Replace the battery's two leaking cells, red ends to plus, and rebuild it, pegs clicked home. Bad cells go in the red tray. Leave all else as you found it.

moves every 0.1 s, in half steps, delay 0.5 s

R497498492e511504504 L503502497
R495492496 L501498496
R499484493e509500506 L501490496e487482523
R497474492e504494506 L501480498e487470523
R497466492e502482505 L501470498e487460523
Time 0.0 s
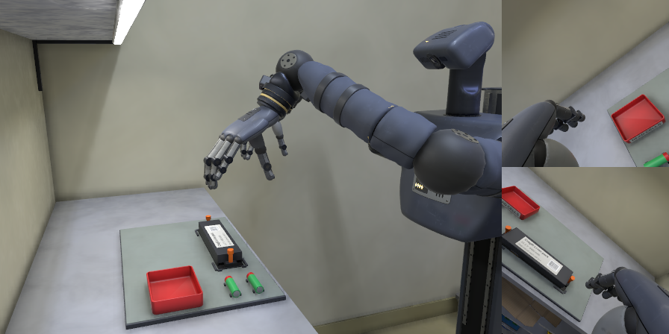C514 R511565554500600500406500466096t515488623i521606624m504606625r487607622l472604602e579532624 L494553445500600499594500533096t515512623i521394624m504394625r487393622l472396602e571538397

R499456493e504476506 L501460498e487452523
R499446493e504472506 L503452497e488444525
R497446492e502472505 L503450497e487446527
R497454492e501476507 L501456496e486450525
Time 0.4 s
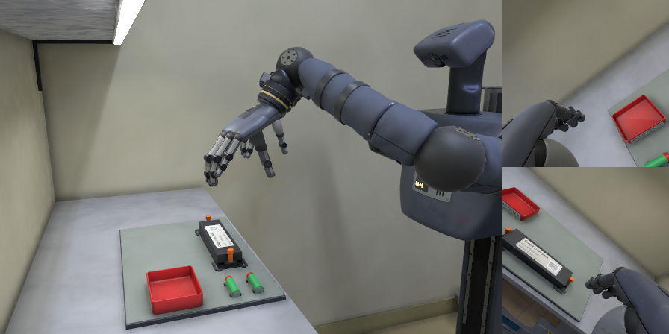C514 R511562554500600500406500466096t515488623i521606624m504606625r487607622l472604602e580529624 L494551445500600500594500533096t515512623i521394624m504394625r487393622l472396602e571537397

R497454492e501478507 L501460498e486450525
R498456495e503480508 L501462498e486450525
R498456495e503482508 L501460496e486450525
R499458493e501484509 L503462497e486452525
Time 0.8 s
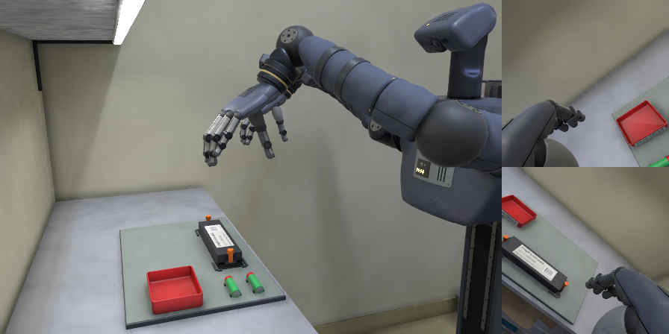C514 R511552554500600500406500466096t515488623i521606624m504606625r487607622l472604602e581519623 L495541445500600500594500533096t515512623i521394624m504394625r487393622l472396602e571528397

R499456493e501480507 L501460496e486450525
R497456492e501480507 L501460498e486448525
R497456492e501482507 L501462498e486450525
R499458493e503484510 L501462496e486454525
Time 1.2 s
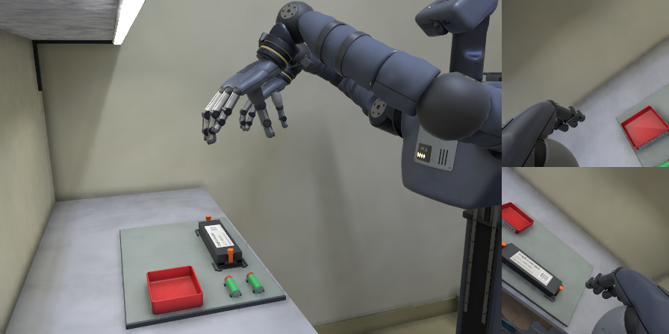C514 R511543554500600500406500466096t515488623i521606624m504606625r487607622l472604602e581509623 L494531445500600500594500533096t515512623i521394624m504394625r487393622l472396602e571518397

R499456493e503480508 L501458496e486450525
R497456492e501480507 L503460497e486450525
R497456492e501482507 L501462496e486450525
R499456493e503484510 L501462496e485452526
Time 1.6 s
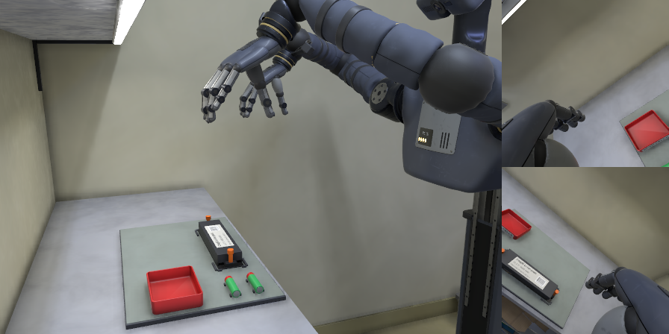C514 R511533554500600500406500466096t515488623i521606624m504606625r487607622l472604602e581500623 L494522445500600499594500533096t515512623i521394624m504394625r487393622l472396602e571509397

R498462495e503486510 L501466498e486454525
R496472494e502492512 L501476498e487460523
R497484492 L501490496e487474523
L501498496
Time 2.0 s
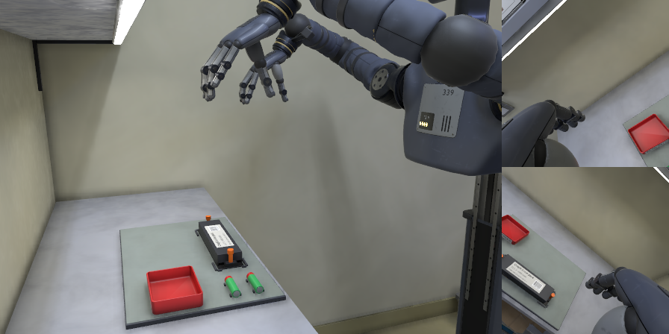C514 R511524554500600500406500466096t515488623i521606624m504606625r487607622l472604602e581490623 L495512445500600499594500533096t515512623i521394624m504394625r487393622l472396602e571499397

hold
hold
hold
hold
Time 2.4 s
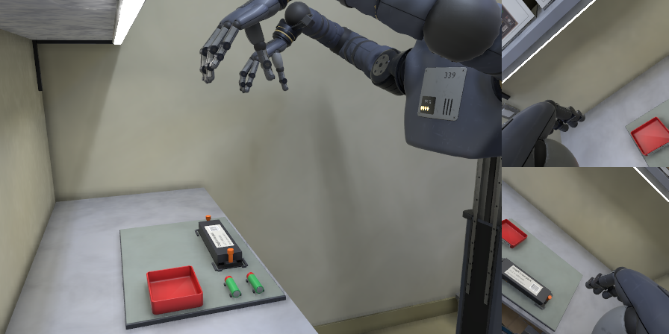C514 R511517554500600500406500466096t515488623i521606624m504606625r487607622l472604602e580482623 L494505445500600499594500533096t515512623i521394624m504394625r487393622l472396602e571491396

Li499500500m500505500r500501500
Li497500500m500529496r500518501l500506503
Li496500500m501553477r501548490l503533506
Li495500500m502553460r502563461l507560489
Lm502531455r502544449l507557460
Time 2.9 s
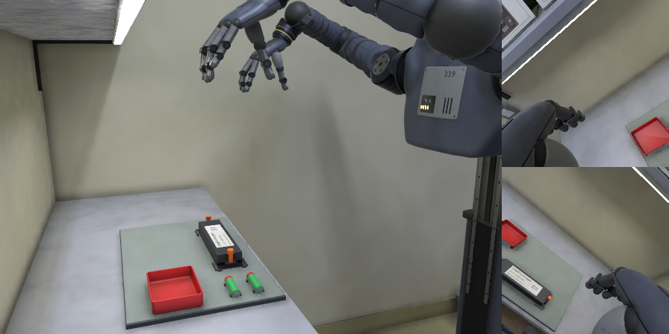C514 R511517554500600500406500466096t515488623i521606624m504606625r487607622l472604602e580482623 L494505445500600499594500533096t515512623i521394624m504394625r487393622l472396602e572490396

Lm501511471r501518460l502530455
Lm500501489l500504471
Lm500501497l500498489
Lr501500495l501500495
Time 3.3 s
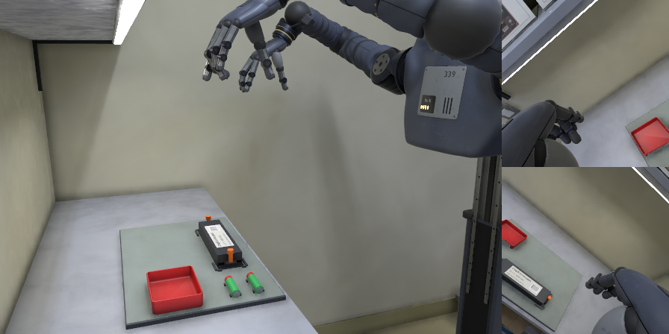C514 R511517554500600500406500466096t515488623i521606624m504606625r487607622l472604602e580482623 L494505445500600499594500533081t515512623i518395624m505437612r488429618l474417609e572490396

hold
Lr500500498
Lr500500499
hold
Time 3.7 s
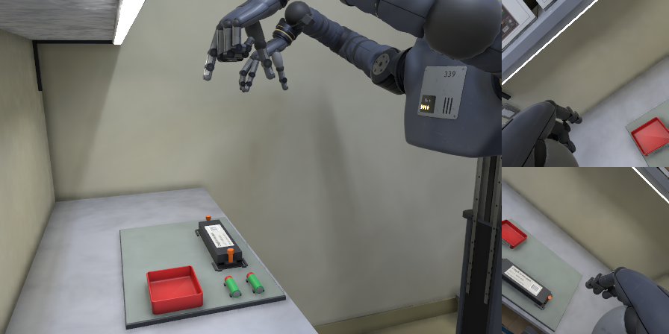C514 R511517554500600500406500466096t515488623i521606624m504606625r487607622l472604602e580482623 L494505445500600499594500533072t515512623i515395624m506456576r489460570l478461563e572490396

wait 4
Rm500499500
Ri498500500m500488501r500494501l500499500
Ri496500500m500457488r500467498l502482507
Ri495500500m502442464r502438474l505451500
Rm502456455r502445453l507438474
Ri498500500m502480465r503469452l505456455
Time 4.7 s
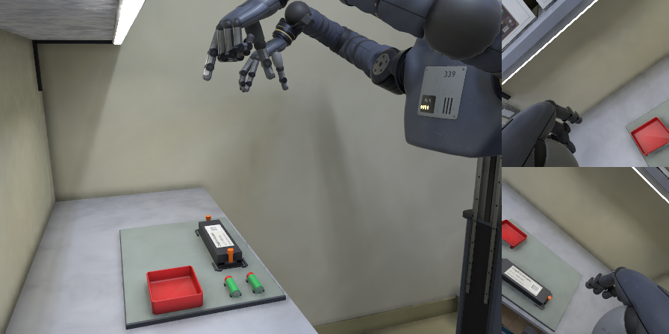C514 R511517554500600500406500466096t515488623i521606624m504606625r487607622l472604602e580482623 L494505445500600499594500533072t515512623i515395624m506457575r490460566l479461559e572490396

Rl503484459
Rm500498493r500499491l500499480
Rm500500496r500500497
Rr501500498l501500498
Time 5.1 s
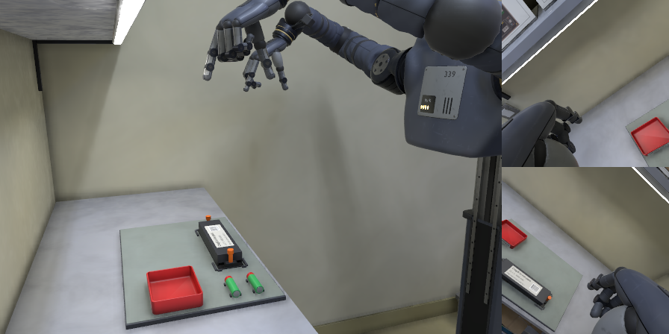C514 R511517554500600500406500466076t515488623i517605624m505553602r487556609l474568608e580482623 L494505445500600499594500533071t515512623i515395624m506457575r490460566l479461559e572490396

Rr500500498
Rt500501500i500499500r500501497 Lt500499500i500502501
Rt500509502i500491502l500501499 L510514496t500491502i500515502
Rt500512501i500488501 L523532490t500488501i500517501
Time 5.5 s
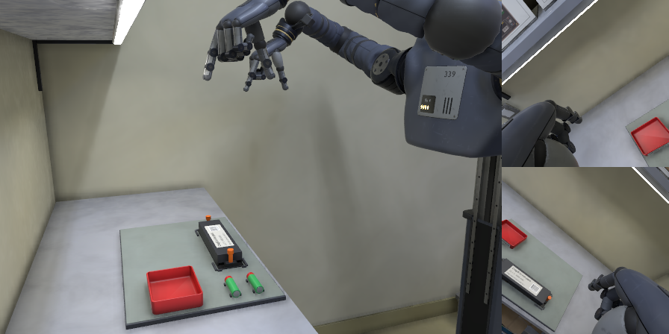C514 R511517554500600500406500466072t515488623i516605624m506543576r490539570l478538562e580482623 L494505445500600499594500533071t515512623i515395624m506457575r490460566l479461559e572490396

Rt500515501i500485501 L539554483t500485501
Rt500511500i500488500 L552570478t500489500i500510500
Rt500511500i500488500 L557580475t500489500i500513500
Rt500512500i500488500 L560582474t500488500i500513500
Rt500512500i500488500 L561584477t500489500i500512500e520538476
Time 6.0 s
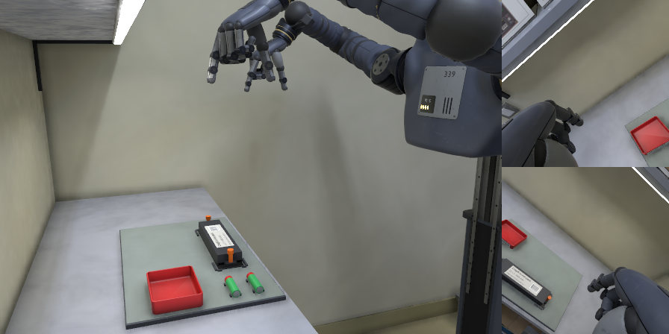C514 R511517554500600500406500466064t515493624i516600625m506544575r490540567l479539560e580482623 L496507445500600499594500533062t515507624i515404626m506457575r490460566l479461559e572491396

Rt500510500i500488500 L561584477t500490500i500505500e522532477
Rt500509500i500495500 L561584477t500491500i500505500
Rt500504500 L561584477t500501500i500502500
Rt501512497i501485496m500500498r500500498l500500499 L561584477t501488497i502517496m500500498r500499499l500500499
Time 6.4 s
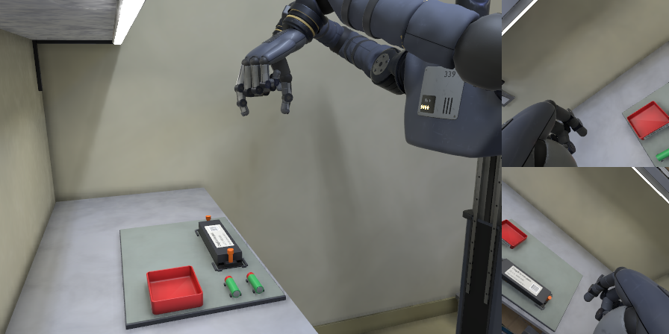C514 R511517554500600500406500466040t515508625i516583625m506544575r490540567l479539559e580482623 L507522441499600499594501533038t515492625i515420625m506457575r490460566l479461559e578500386

Rt500503500i499497500m500500499r500500499l500499500 L561584477t500496500i500502500m500499500r500499500l500500501
Rt501514497i501487497m500500499r500500499l500500499 L561582477t501485497i501512497m500500499r500500499l500500499
Rt502527491i503477491m500500497r500500497l500500498 L559584476t502472491i503522491m500500497r500500497l501499498
Rt499496501i499505501m500500501r500500501l500500501 L559582476t499503501i499494501m500500501r500500501l501500500e530528490
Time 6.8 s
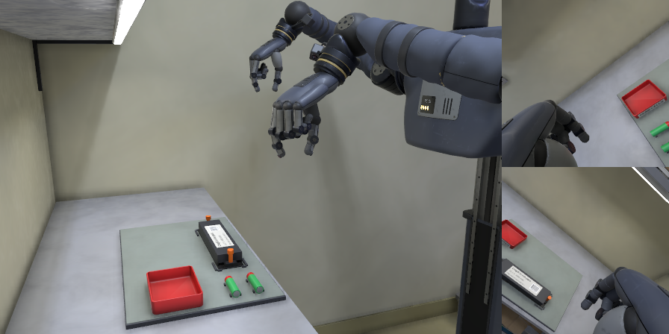C514 R511517554500600500406500466022t515521625i516572626m506544575r490540567l479539559e580482623 L520540437499600499594501533022t515480625i515429625m506457574r490460566l479461559e588510376

Rt499487503 L556578477l500500501
L547566480502502501500r500500502
L534548486l500500501
L521528491
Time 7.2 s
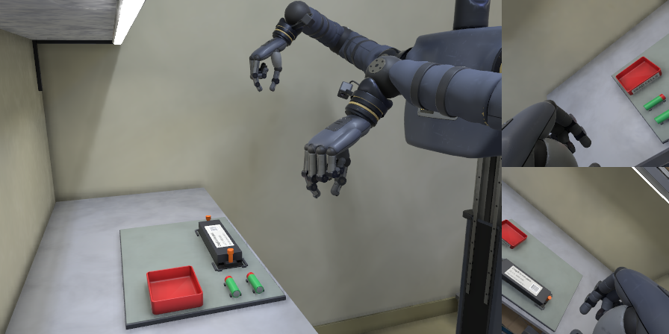C514 R511517554500600500406500466006t516531623i516561623m506544573r490540565l478539559e580482623 L534558432500600499594501533006t516470623i516440623m506457573r490460565l478461559e601519369

hold
L501506496
L499504497
hold
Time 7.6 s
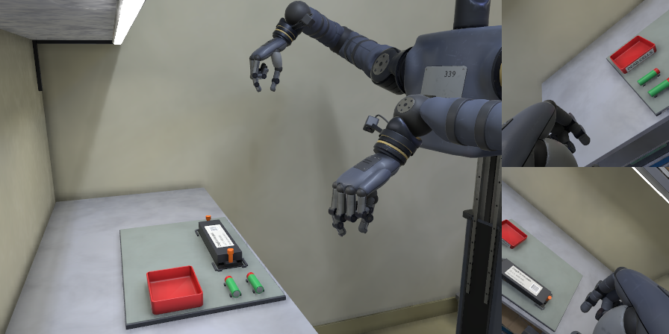C514 R511517554500600500406500466016t515525624i515568625m506544574r490540566l478539560e580482623 L545574428499600500595501533016t515475624i515431625m506456575r490460566l479461559e614525365

hold
hold
R498498488 L500506494
L501506492
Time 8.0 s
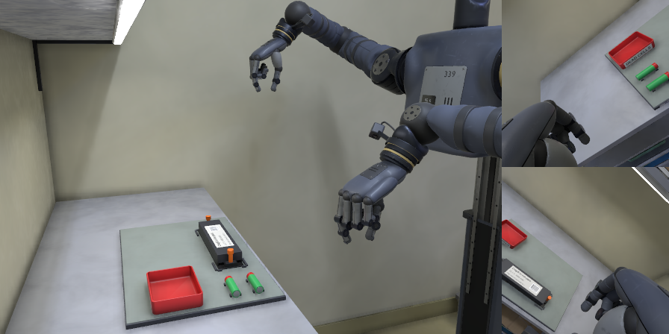C514 R511517554500600500406500466017t515524624i515569625m506544574r490540566l478539560e580482623 L546576428499600500595501532017t515476625i515431625m506456575r490460566l479461560e617526364

hold
hold
hold
hold
R497502492500502500500
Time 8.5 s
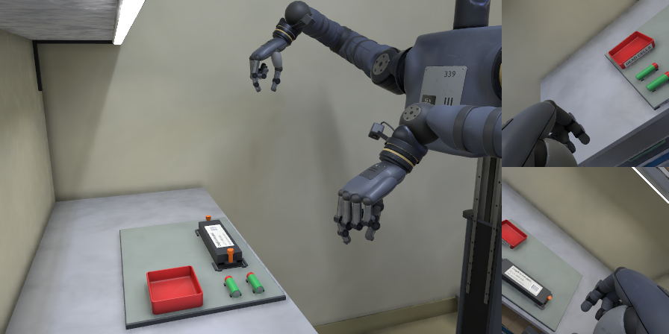C514 R511517554500600500406500466017t515524624i515569625m506544574r490540566l478539560e580481623 L546576428499600500595501533017t515476625i515431625m506456575r490460566l479461560e617526364

R494512493501504498500
R490526494500506496500e490540509
R486542492498508495500e485554511
R484558487496508494500e480568512
R491602486500510483500e452626507
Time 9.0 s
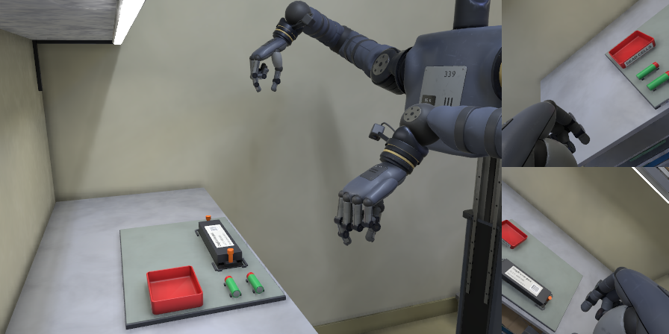C514 R511517553500600500406500466017t515524624i515569625m506544574r490540566l478539560e580481623 L546576427499600500595501533017t515476625i515431625m506456575r490460566l479461560e617526364

R487584473498510488500e453616499
R484570453498508495500e470558490 Le466506510
R493582448500508494500e481526488
R503596434502506494500e475532486
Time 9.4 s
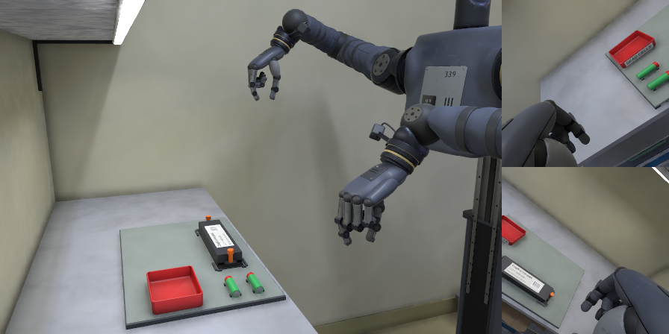C514 R509524554503600498404503471017t515524624i515569625m506544574r490540566l478539560e578486624 L546576427499600500595501533017t515476625i515431625m506456575r490460566l479461560e617526364

R510596426504502495500e468538477
R513584419e464536471
R518578412502496501500e464534466
R524564408503492503500e464534462
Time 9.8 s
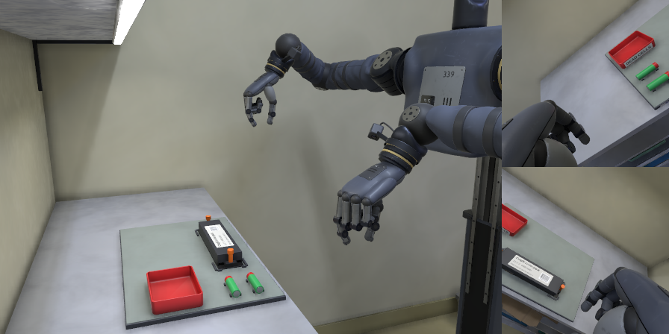C514 R507542549510599496403509478017t515524624i515569625m506544574r490540566l478539560e566511622 L546576428499600500595501532017t515476625i515431625m506456575r490460566l479461560e617526364

R528552408503492508500e466530461
R531542411503492510500e469520464
R530532419500490511500e476512469
R527524433498492510500e484508476
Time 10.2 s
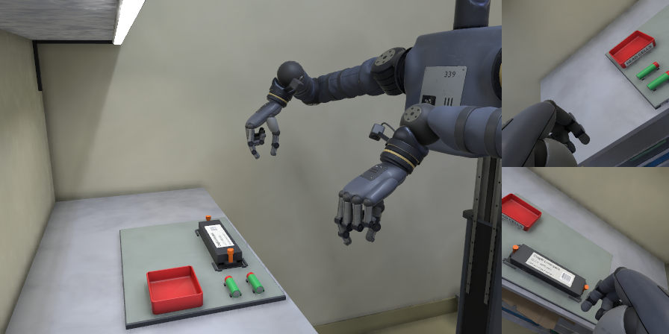C514 R509562533513599498403512479017t515524624i515569625m506544574r490540566l478539560e554523614 L546576427499600500595501533017t515476625i515431625m506456575r490460566l479461560e617526364

R524518445499492508500e489504485
R522512457500494506500e494498493
R516506472500496506500e502494505
R509504484
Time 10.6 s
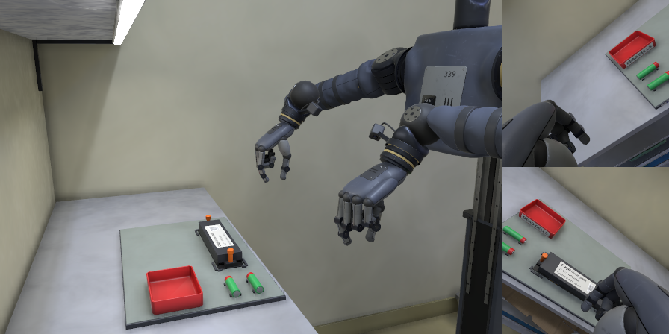C514 R515572515507600501404507473017t515524624i515569625m506544574r490540566l478539560e542532600 L546576427499600500595501533017t515476625i515431625m506456575r490460566l479461560e617526364

hold
hold
hold
hold
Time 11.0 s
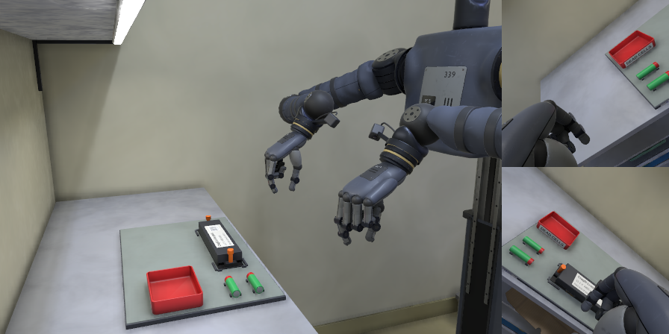C514 R519576504501600500405501468017t515524624i515569625m506544574r490540566l478539560e536536590 L546576427499600500595501533017t515476625i515431625m506456575r490460566l479461560e617526364

B500500499
B500500493
B500500483
B500500472
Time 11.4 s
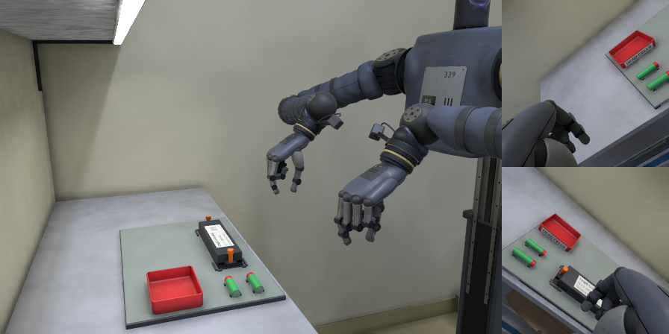C514 R520576503500600500405500467017t515524624i515569625m506544574r490540566l478539560e535536588 L546576427499600500595501533017t515476625i515431625m506456575r490460566l479461560e617526364

L500502500 B500500463
R500502500 B500500455
L500502500 B500500448
B500500441
L499504497 B500500434
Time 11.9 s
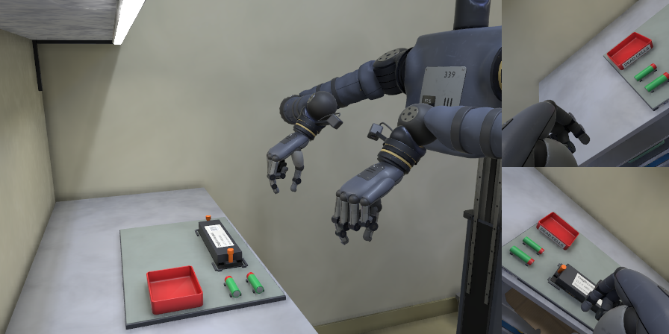C514 R520576506500600500405500470017t515524624i515569625m506544574r490540566l478539560e537536590 L545576429499600500595501530017t515476625i515431625m506456575r490460566l479461560e614526364

L501504498 B500500428
B500500424
R519496501 B500500422
B500500421
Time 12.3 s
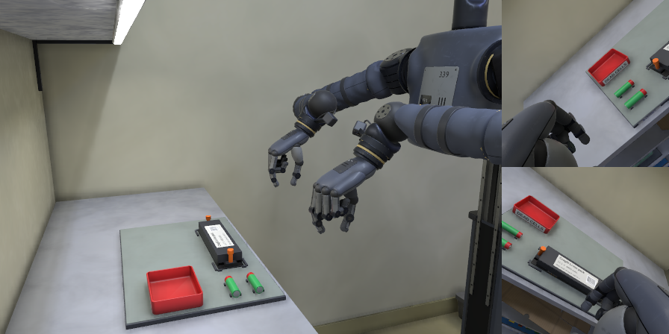C514 R522576521500600500402500483017t515524624i515569625m506544574r490540566l478539560e550536603 L536576442499600500598501517017t515476625i515431625m506456575r490460566l479461560e596526369

L502502494500500500500 B500500421
L496506494 B500500421
B500500423
B500500426
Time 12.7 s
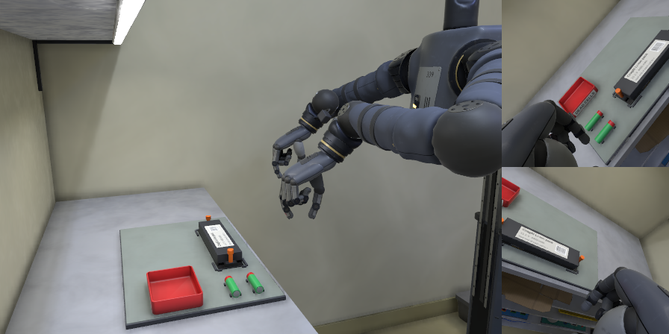C514 R527576545500600500400500504017t515524624i515569625m506544574r490540566l478539560e574536619 L524577465500600500600500496017t515476625i515431625m506456575r490460566l479461560e569526380

B500500431
B500500436
B500500443
R497502492 L497504492 B500499451
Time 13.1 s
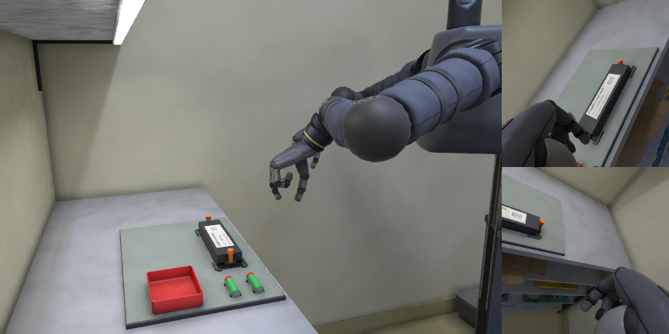C514 R543576570500600500404500528017t515524624i515569625m506544574r490540566l478539560e606536631 L520576493500600500596500472017t515476625i515431625m506456575r490460566l479461560e542526400

B500499459
B500499467
B500499476
R499500493 L499502493 B500499487
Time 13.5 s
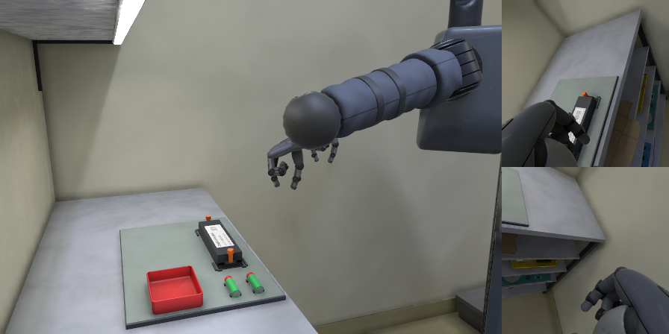C514 R560576589500600500412500548017t515524624i515569625m506544574r490540566l478539560e634536635 L522576519500600500588500452017t515476625i515431625m506456575r490460566l479461560e522526423

R497500492 B501499496
B509499501
R499502497 B522499501
B536500503
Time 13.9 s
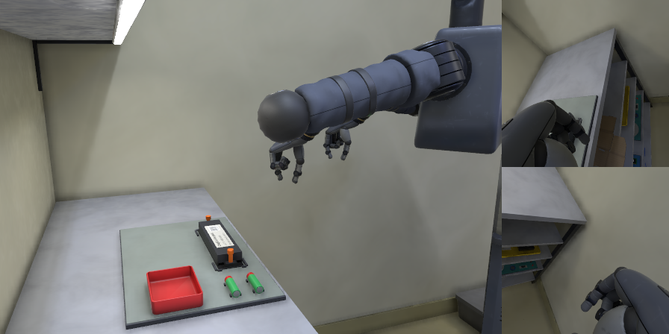C514 R572576598500600500419500559017t515524624i515569625m506544574r490540566l478539560e652536634 L525576533500600500581500441017t515476625i515431625m506456575r490460566l479461560e513526438

R500506515498500499500 B548500505
R504508517 B556500504
B559500502
B559500502
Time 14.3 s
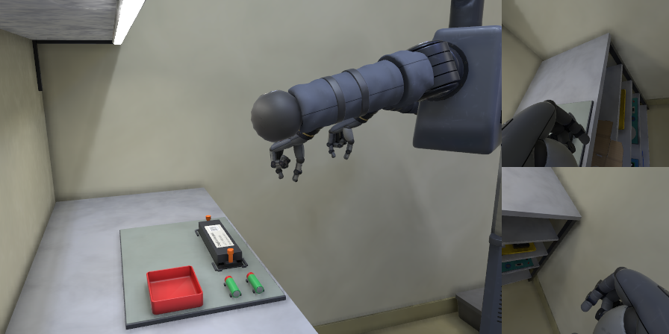C514 R574575599500600500421499561017t515524624i515569625m506544574r490540566l478539560e654536634 L525576536500600501579500439017t515476625i515431625m506456575r490460566l479461560e510526443

B555500502
B548500502
B538500502
B525500502
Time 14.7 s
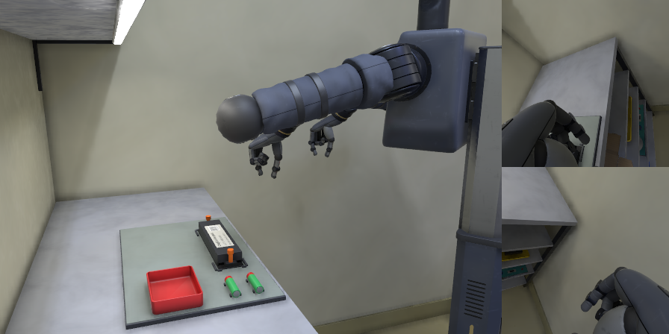C514 R558576612500600500421500561017t515524624i515569625m506544574r490540566l478539560e643535646 L509576549500600500579500439017t515476625i515431625m506456575r490460566l479461560e494527459

B511500502
B501500505
B498500511
B499500521
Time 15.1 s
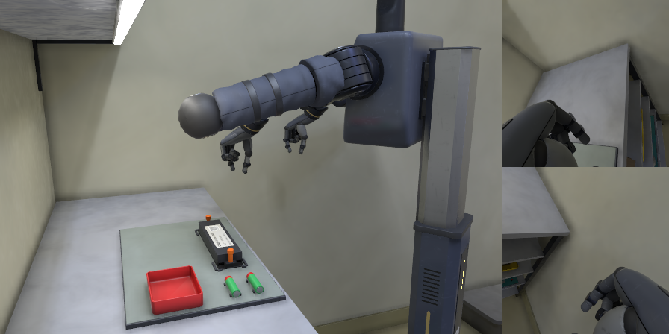C514 R538576627500600500421500561017t515524624i515569625m506544574r490540566l478539560e623535661 L489577563500600500579500439017t515476625i515431625m506456575r490460566l479461560e475527473

L498502499 B500500531
R496504500 B501500540
R497502497 L500502496 B501500549
L503502493 B500500557
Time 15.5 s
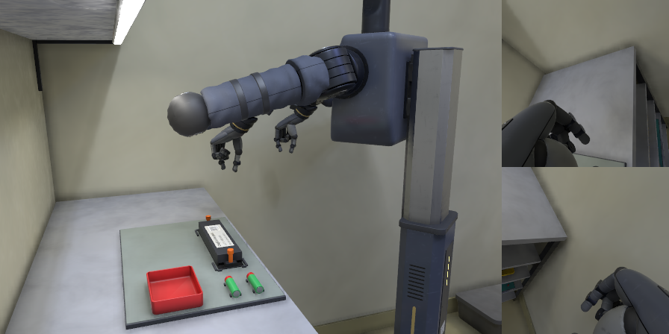C514 R532576630500600500420500560017t515524624i515569625m506544574r490540566l478539560e616535665 L483576566500600500580500440017t515476625i515431625m506456575r490460566l479461560e470527476

B500500564
R502500494 L504500495500498500500 B500500569
B500500574
B500500577
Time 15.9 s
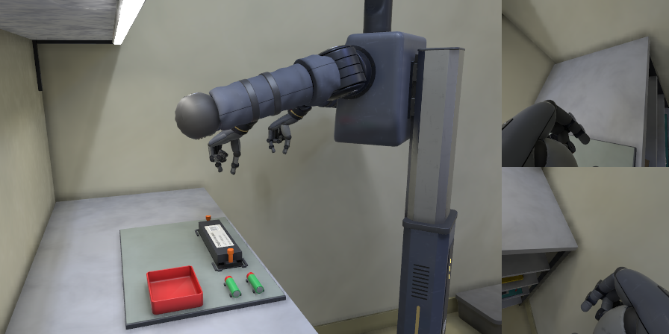C514 R523576624500600500415500553017t515524624i515569625m506544574r490540566l478539560e604535667 L481576556500600500585500447017t515476625i515431625m506456575r490460566l479461560e476527464

B501500578
L503502497 B501500579
B500500579
B500501577
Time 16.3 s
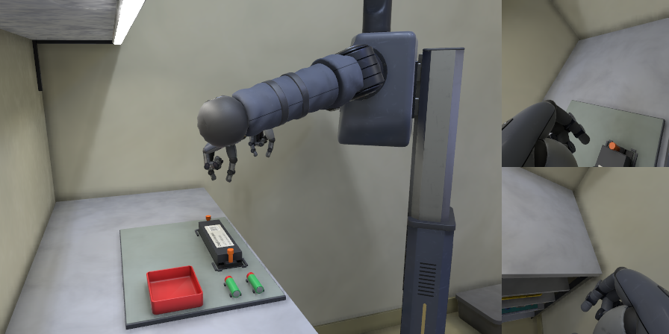C514 R507576608500600500406500535017t515524624i515569625m506544574r490540566l478539560e578535666 L479576533500600500594500465017t515476625i515431625m506456575r490460566l479461560e491527443

B500501573
B500501569
B500501564
B501501557
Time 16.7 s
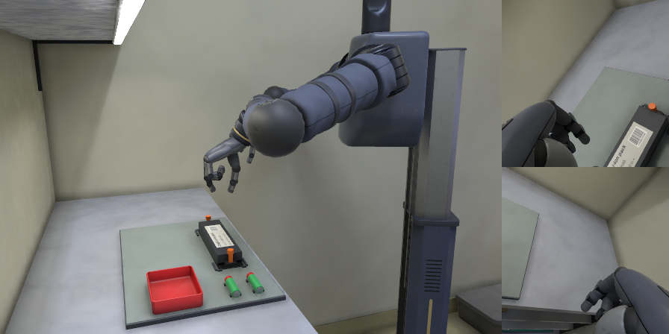C514 R491576585500600500401500512017t515524624i515569625m506544574r490540566l478539560e546535658 L482576505500600500599500488017t515476625i515431625m506456575r490460566l479461560e515527421

B500501551
R498502488 L496506488 B499501543
B499501532
B500501522
